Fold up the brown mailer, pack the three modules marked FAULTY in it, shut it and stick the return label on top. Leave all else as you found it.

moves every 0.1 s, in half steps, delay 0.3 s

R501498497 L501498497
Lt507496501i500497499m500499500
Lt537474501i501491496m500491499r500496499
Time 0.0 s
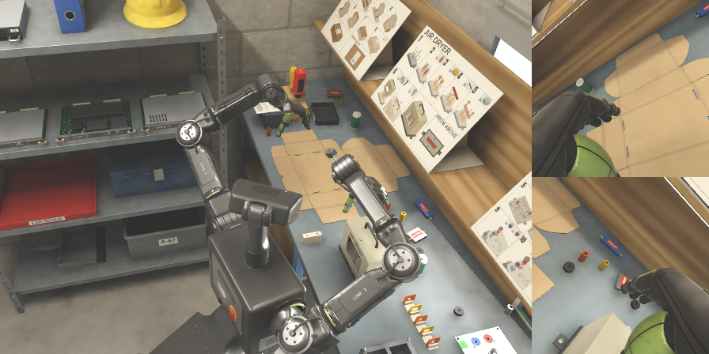C542 R591768521500600500588500547096t515488623i521606624m504606625r487607622l472604602e602741442 L540760602500600500412500453096t515512623i521394624m504394625r487393622l472396602e456749572

Lt557443487i503475486m500478495r499487495l497496497
Lt548419466i505470479m500462483r497472485l494491493
Lt508414454i504473478m500466480r496470480l490484486
Lt485441465i503485485m500479484r496480485l491484485
Lm501492492r498491491l494490489
Lt488491497r499496495
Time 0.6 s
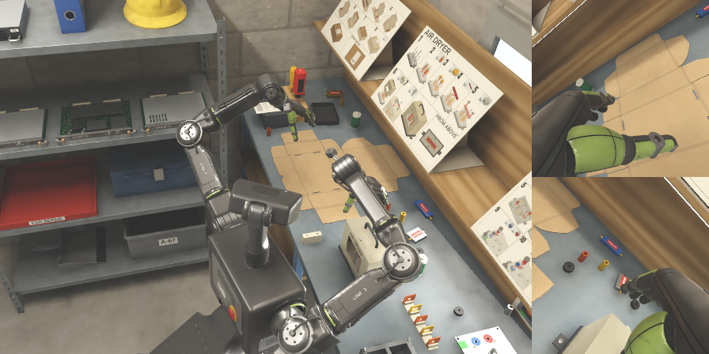C542 R591768521500600500588500547096t515488623i521606624m504606625r487607622l472604602e602741442 L540760602500600500412500453072t575457611i524372612m504368619r486377615l469393601e456748572

Lt492496498l499497496
R499496498 L499494498m500499499l499497497
R499488498e499490503 L499486498t498498499e498492501
R499478498e499478503 L499478496l499498497e498482501
R501470497e499468503 L501468497e498472501
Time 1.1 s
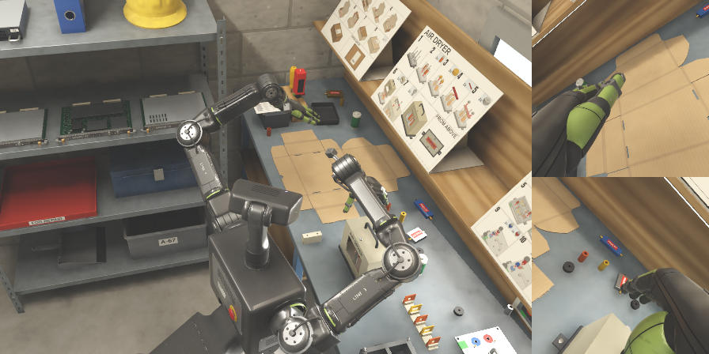C542 R591768521500600500588500547096t515488623i521606624m504606625r487607622l472604602e602741442 L540760602500600500412500453029t558398575i527360601m505347602r482356598l461380589e456748572

R501462496e499462503 L501460497l500500499e501464502
R499452496e497456503 L501450497e502456499
R499446498e495454504 L499448498e501454497
R499450498e495456504 L499450498e502456499
R499456498e499458503 L499454498e500460500
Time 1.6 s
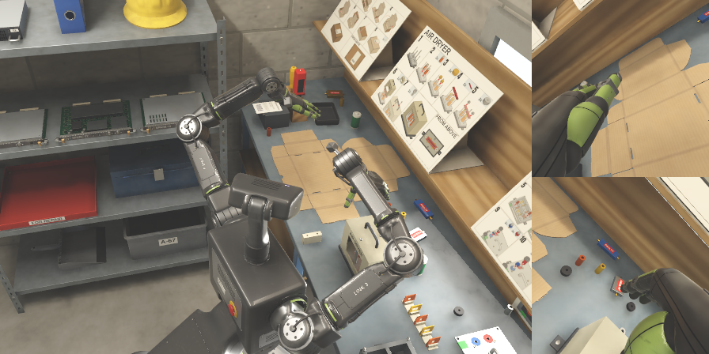C542 R591762521500600500588500547096t515488623i521606624m504606625r487607622l472604602e602735442 L540753602500600500412500453028t556396574i527360601m505346602r482355597l460377585e456742572

R501458497e499458503 L501458497e499462503
R501458497e499458503 L501458497e499462503
R501458496e499458503 L499456496e500460500
R499460496e499460503 L499458496e498462501
R499456496e499458503 L499456496e500462500
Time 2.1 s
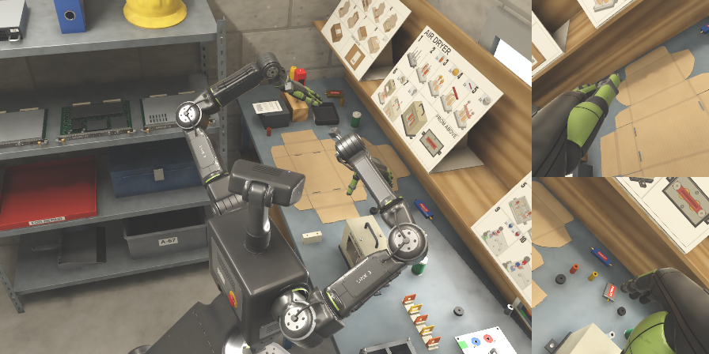C542 R591749521500600500588500547096t515488623i521606624m504606625r487607622l472604602e601722442 L540740602500600500412500453028t556396574i527360601m505346602r482355597l460377585e457729572

R499458498e499460503 L499458498e501462502
R499458498e499460503 L501458497e501462502
R499458498e499460503 L501458497e500462500
R501458496e499460503 L499458496e498462501
R501460496e501460502 L499458496e498462501
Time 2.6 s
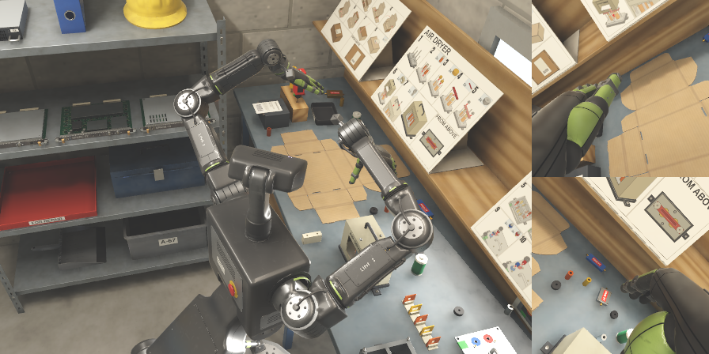C542 R591737521500600500588500547096t515488623i521606624m504606625r487607622l472604602e601711442 L540729602500600500412500453028t556396574i527360601m505346602r482355597l460377585e457718572

R499458496e499458503 L499456496e501460502
R499456496e497458503 L499454496e501460502
R499456496e497458503 L499456496e500462500
R499460496e499460503 L499460496e498464501
R499460496e499460503 L499458496e499462503
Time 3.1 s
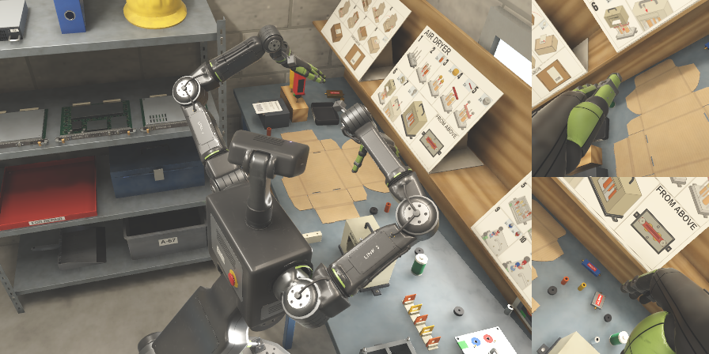C542 R591726521500600500588500547096t515488623i521606624m504606625r487607622l472604602e601700442 L541718602500600500412500453028t556396574i527360601m505346602r482355597l460377585e457707572

R499460496e499460503 L499460496e499464503
R499466496e501464504 L499466496e499468503
R499476496e503472503 L499474498e498476505
R499486498e501484504 L499484498
L499494496
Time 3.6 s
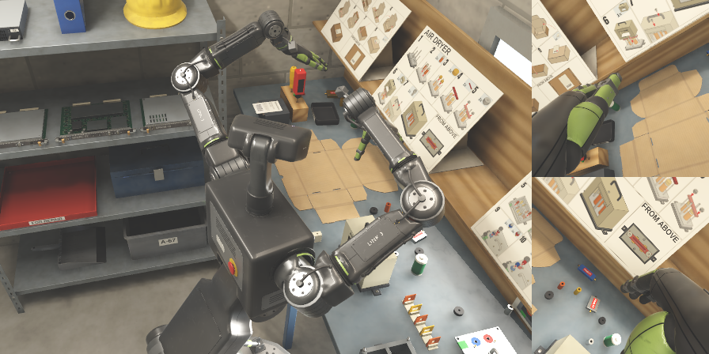C542 R591715521500600500588500547096t515488623i521606624m504606625r487607622l472604602e601689442 L540707602500600500412500453028t556396574i527360601m505346602r482355597l460377585e457696572

hold
hold
hold
hold
L499498496
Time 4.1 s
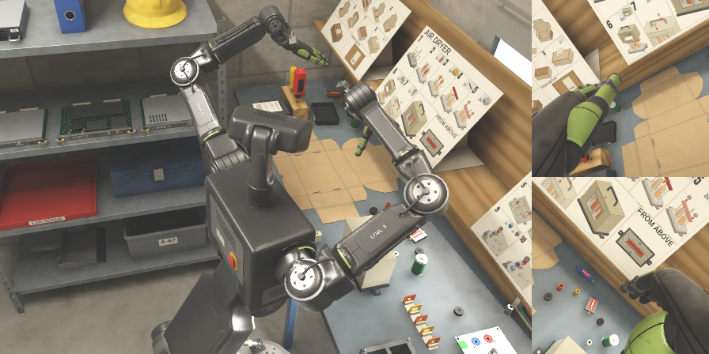C542 R591712521500600500588500547096t515488623i521606624m504606625r487607622l472604602e602685442 L541704603500600500412500453028t556396574i527360601m505346602r482355597l460377585e456692572

L497504499500498500500
L495518504501494502500
L493532509503492501500e488518502
L493546509503490501500e484526504
L495560508503490501500e484536508
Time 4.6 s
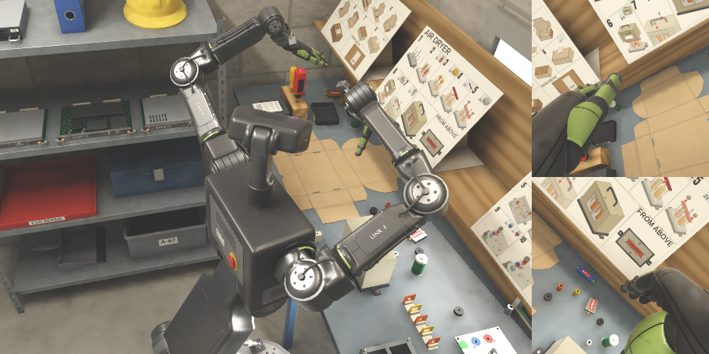C542 R591712521500600500588500547096t515488623i521606624m504606625r487607622l472604602e602685442 L540704603500600500412500453028t556396574i527360601m505346602r482355597l460377585e456693573

L501572504502490499500e484544510
L509580495504492499500e487550511
L518586485506496498500e492554513
L528584471505500496500e497556516
L538580457504504494500e506554517
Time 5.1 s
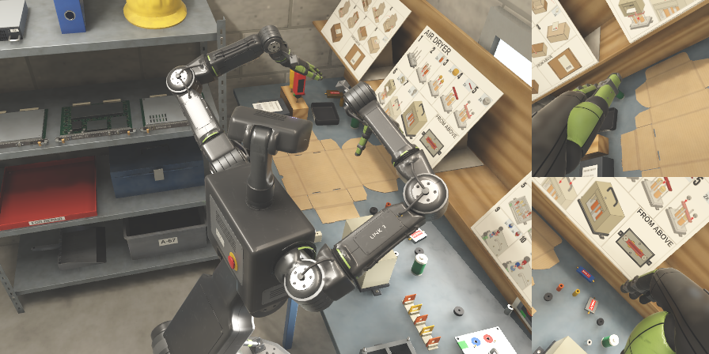C542 R591712521500600500588500547096t515488623i521606624m504606625r487607622l472604602e602685442 L539722606499600502417500444028t556396574i527360601m505346602r482355597l460377585e452701574

L546572445504508492500e511554517
L550564433505512490500e515552518
L549550425504516488500e519544517
L546538422504518488500e520534514
L541530424502518489500
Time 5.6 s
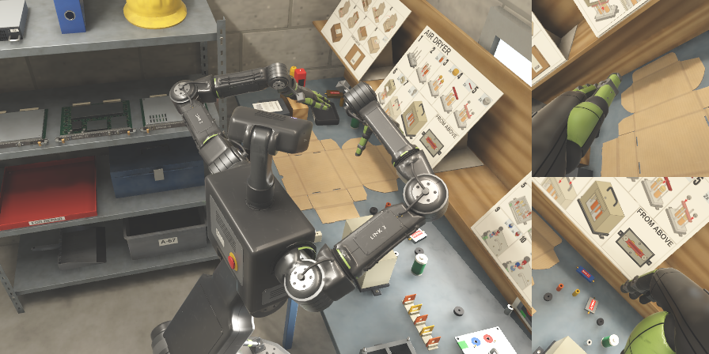C542 R591712521500600500588500547096t515488623i521606624m504606625r487607622l472604602e602685442 L549745596504600506416507447028t556396574i527360601m505346602r482355597l460377585e452716578

L531520433500516489500
L525514444501512491500
L516508460500508494500
R499498496 L507502478
L501498491500502500500
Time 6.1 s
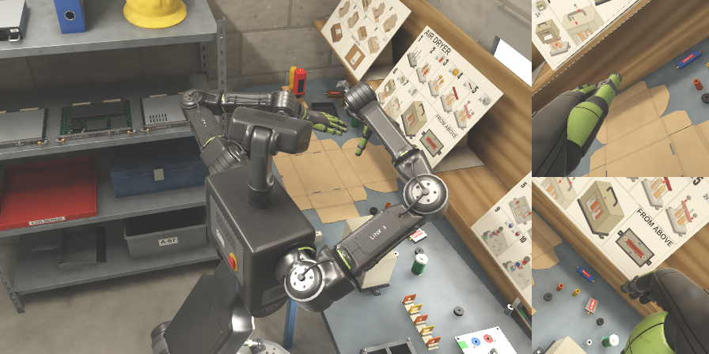C542 R591712521500600500588500547096t515488623i521606624m504606625r487607622l472604602e602685442 L560754579515599507410517460028t556396574i527360601m505346602r482355597l460377585e458726582

hold
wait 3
L499496496
L498494494
hold
hold
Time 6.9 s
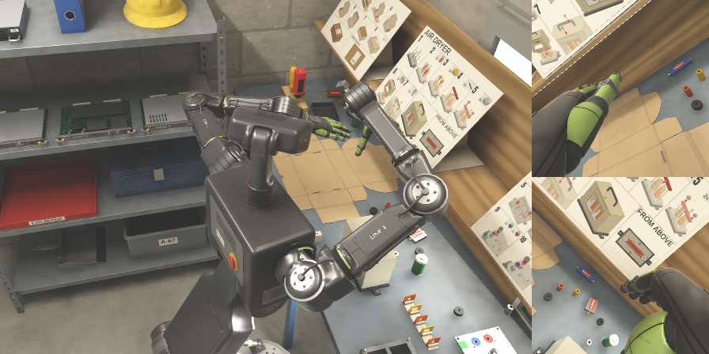C542 R591712521500600500588500547096t515488623i521606624m504606625r487607622l472604602e602685442 L563755574518598507409519463028t556396574i527360601m505346602r482355597l460377585e460728583

hold
B499501500
B496506502
B490515504
B484524506
B478532507
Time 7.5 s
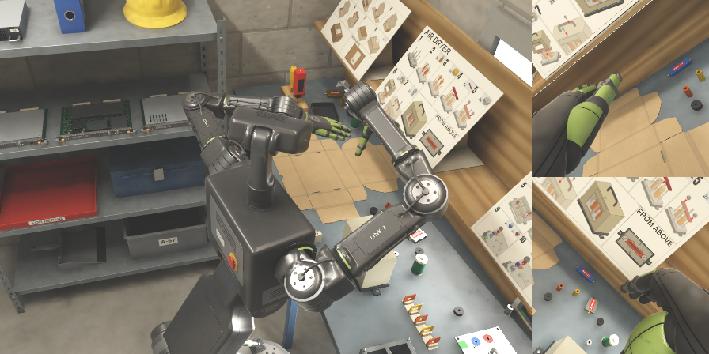C542 R591712521500600500588500547096t515488623i521606624m504606625r487607622l472604602e601685442 L563755573518598507409519463028t556396574i527360601m505346602r482355597l460377585e460728583

B473539509
B469543510
L498498501 B466548512
B464551513
B463553513
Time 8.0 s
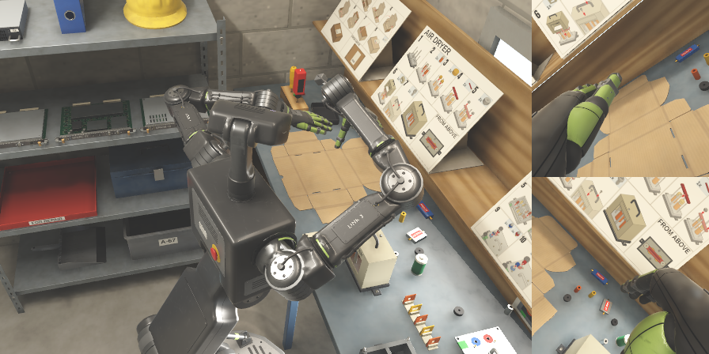C542 R574712531500600500587500549096t515488623i521606624m504606625r487607622l472604602e586685453 L545755582518598507410519461028t556396574i527360601m505346602r482355597l460377585e441727590

B463554513
B463553513
B465550512
B468546511
B471541510
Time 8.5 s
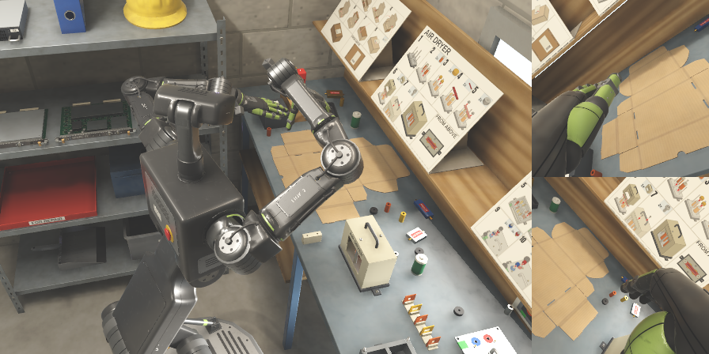C542 R539712550500600500585500553096t515488623i521606624m504606625r487607622l472604602e555685472 L507755600518598508412519457028t556396574i527360601m505346602r482355597l460377585e404728602

B475535509
B480528507
B486520505
B492512503
hold
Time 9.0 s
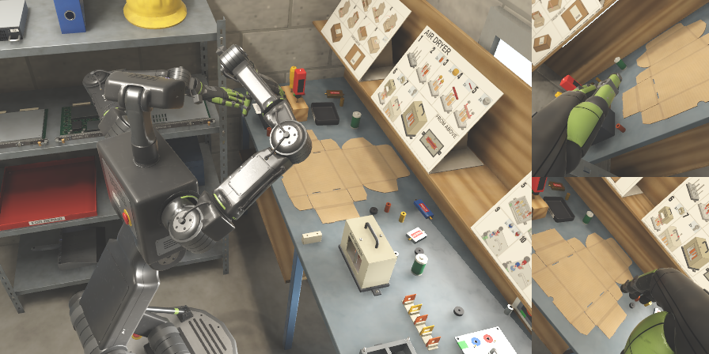C542 R508712565500600500582500557096t515488623i521606624m504606625r487607622l472604602e528685487 L474755614517598509414520453028t556396574i527360601m505346602r482355597l460377585e372729612

hold
hold
hold
hold
hold
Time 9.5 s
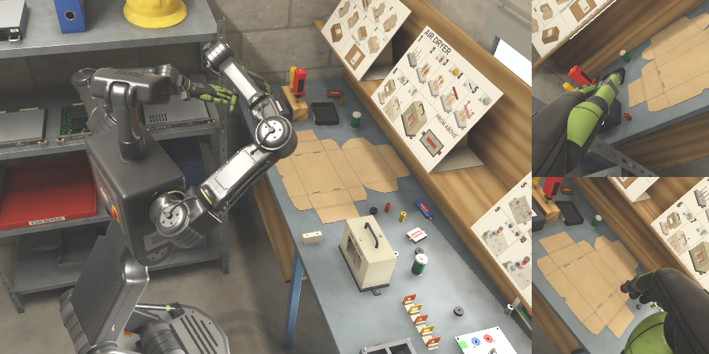C542 R501712568500600500582500557096t515488623i521606624m504606625r487607622l472604602e522685490 L466755616517598509414520452028t556396574i527360601m505346602r482355597l460377585e364729614

hold
hold
hold
R501498496
R493500498501500504500
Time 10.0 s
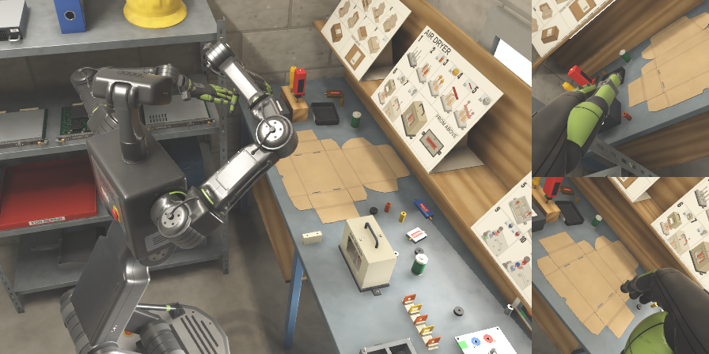C542 R501712569500600500582500557096t515488623i521606624m504606625r487607622l472604602e521685491 L466755617517598509414519452028t556396574i527360601m505346602r482355597l460377585e363728613

R484506504504500511500 L497498497
R478512510506500521500
R469518513507502531500e509520507
R457520517509504542500e510524509
R448520521511508554500e515536512
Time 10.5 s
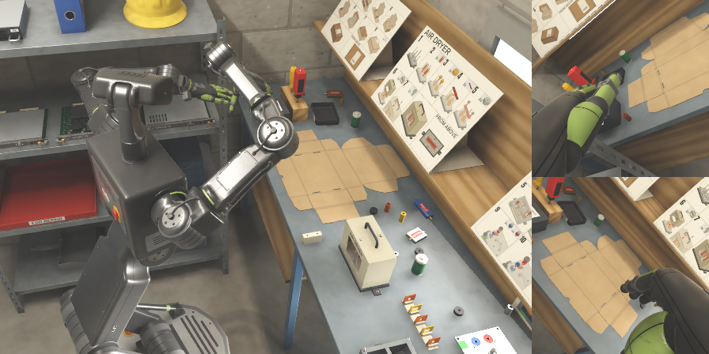C542 R500713569496600501582503557096t515488623i521606624m504606625r487607622l472604602e522686492 L466755617517598509414519452028t556396574i527360601m505346602r482355597l460377585e363728613

R436516523510510564500e517544513
R430506523510514575500e519552512
R426492525506518587500e519558512
R430476523501524597500e519566512
R439458524494528606500e519574510
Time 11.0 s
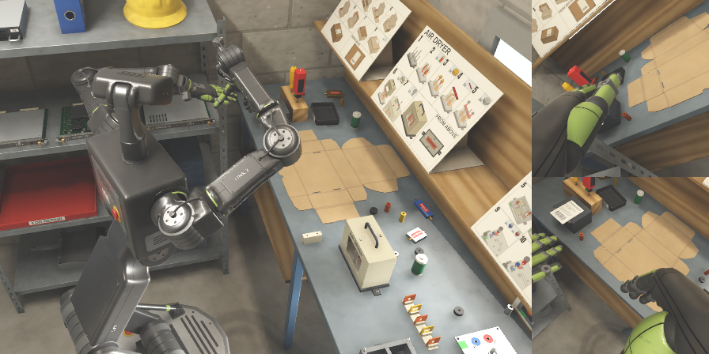C542 R485718576453588510577534555096t515488623i521606624m504606625r487607622l472604602e525694494 L466755617517598509414519452028t556396574i527360601m505346602r482355597l460377585e363728613

R456440524485530618500e517586511
R479424525476532628500e512590510
R512414528466532636500e510592503
R553414530458528643500e506596498
R594424532450522650500
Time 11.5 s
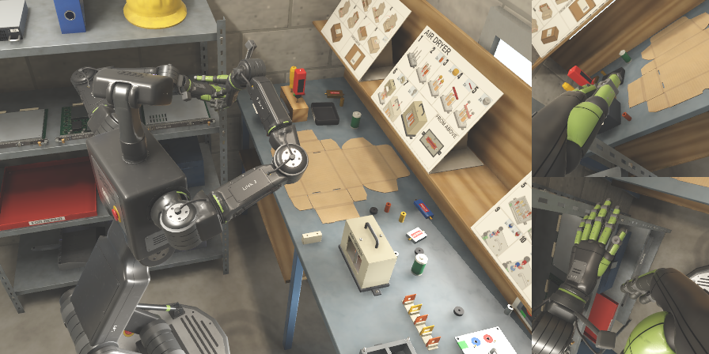C542 R466707584405515528526589539096t515488623i521606624m504606625r487607622l472604602e531713497 L466755617517598509414519452028t556396574i527360601m505346602r482355597l460377585e363727613

R635450532444514656500
R672482534440506664500
R694526532441498666500
R711574526443492673500
R712618515452490673500
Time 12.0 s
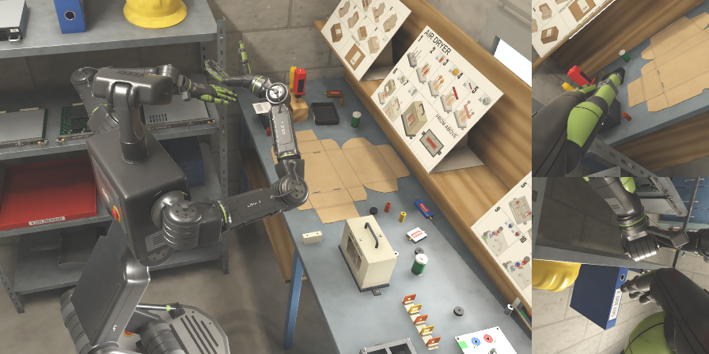C542 R487683595465432564414551507096t515488623i521606624m504606625r487607622l472604602e532740496 L466755617517598509414519452028t556396574i527360601m505346602r482355597l460377585e363727613

R698648505459494664500
R669654492466502642500
R638648482469510622500
R610642475471514604500
R587640471473514595500
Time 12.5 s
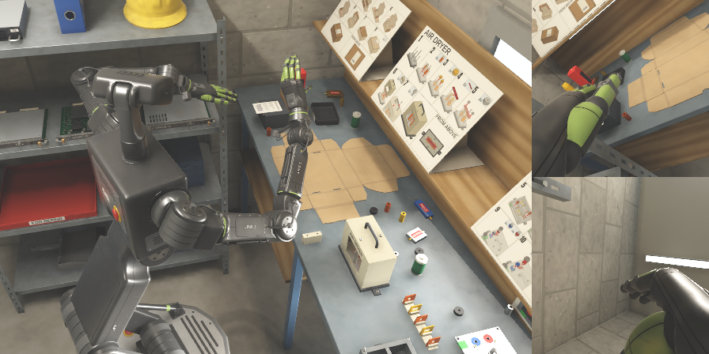C542 R545708603538489592449414510096t515488623i521606624m504606625r487607622l472604602e525766489 L466755617517598509414519452028t556396574i527360601m505346602r482355597l460377585e363727613

R564634464472512589500
R545626458475512583500
R528616454477510576500
R517600452478508568500
R507584449477508561500
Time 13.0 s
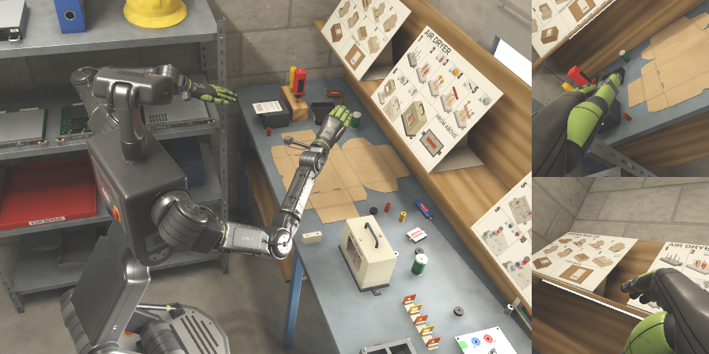C542 R574751596526550583545418535096t515488623i521606624m504606625r487607622l472604602e523774482 L466755617517598509414519452028t556396574i527360601m505346602r482355597l460377585e363727613

R499566451479508554500
R496552453481506547500
R493542456483504540500
R491534458483504536500
R491524463486504531500
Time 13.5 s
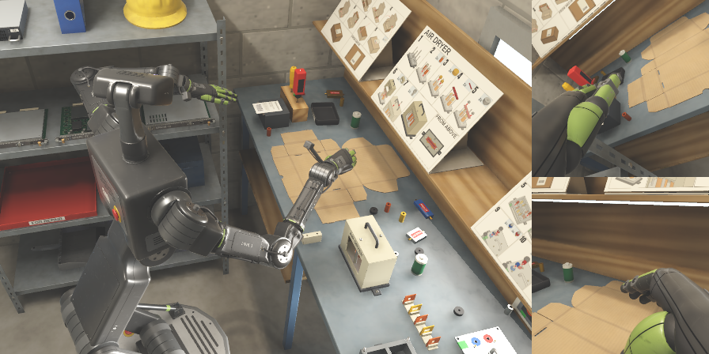C542 R577779583491572569586471542096t515488623i521606624m504606625r487607622l472604602e523777476 L466755617517598509414519452028t556396574i527360601m505346602r482355597l460377585e363727613

R491518469490502525500
R491512476492502518500
R493508479494502513500
R495504485497500510500
R497502492498500505500
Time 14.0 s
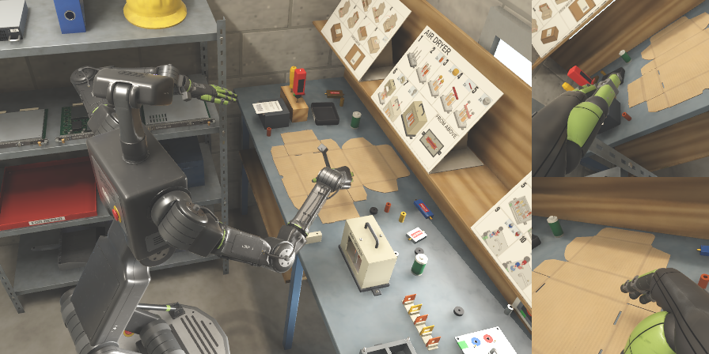C542 R573788573469574560591506540096t515488623i521606624m504606625r487607622l472604602e525776473 L466755617517598509414519452028t556396574i527360601m505346602r482355597l460377585e363727613

hold
hold
hold
R499496496
R499494496
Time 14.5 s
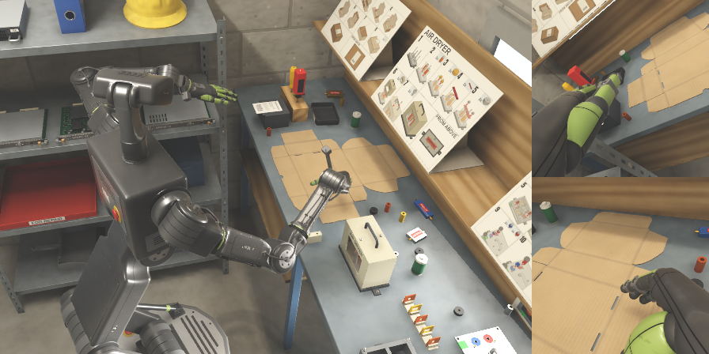C542 R572790570464574557591514539096t515488623i521606624m504606625r487607622l472604602e525776473 L466755617517598509414519452028t556396574i527360601m505346602r482355597l460377585e363727613

hold
R501496496
hold
hold
R523498458500498500500t500504501i500496501m500495500r500496500l500497502 L538522493
R545498418t500510503i500495502m500497501 L576548487501502497500
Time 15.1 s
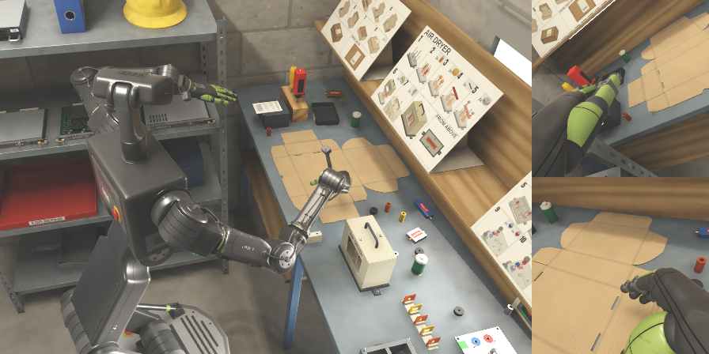C542 R572789570464574557591514539096t515488623i521606624m504606625r487607622l472604602e525776472 L466755617517598509414519452028t556396574i527360601m505346602r482355597l460377585e363727613

R550500414500498500500t500503501i500497501m500497500r500497500 L593560486503502497500
R540498433 L593558486503502497500
R518496462502498499500 L588556485502502495500
R502496487 L584556487502502495500
L584558487503502497500
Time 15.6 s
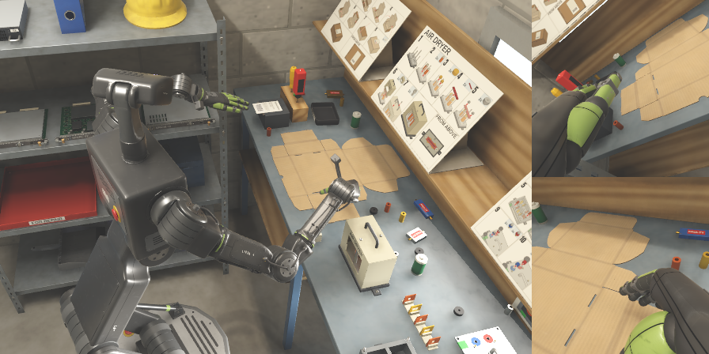C542 R579790557463574557591514540093t515494625i521601626m504603626r488603622l472602604e527776464 L480764615518598510414521453028t556396574i527360601m505346602r482355597l460377585e379744618

L587558488505502496500
L589558487504502494500
L589558487
L589560487502502495500
L587558488e570530470
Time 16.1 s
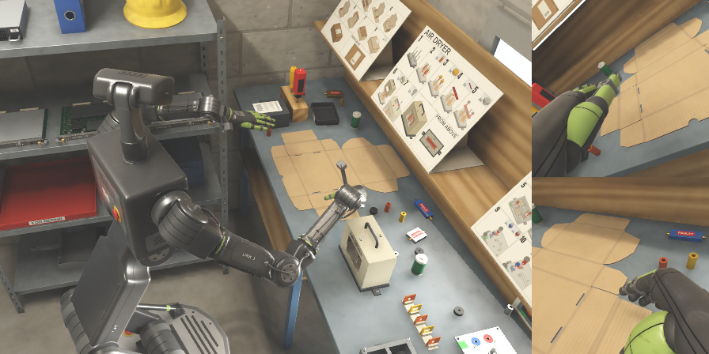C542 R582789553463574557590513541094t515492624i521601626m504602625r488603622l472601604e528775461 L505780612522597511414524455028t556396574i527360601m505346602r482355597l460377585e403762616

L585558488502502495500e571524468
L588556490502502495500e571522462
L588558490502502495500e574518456
L588558490502502495500
L588558490504502494500
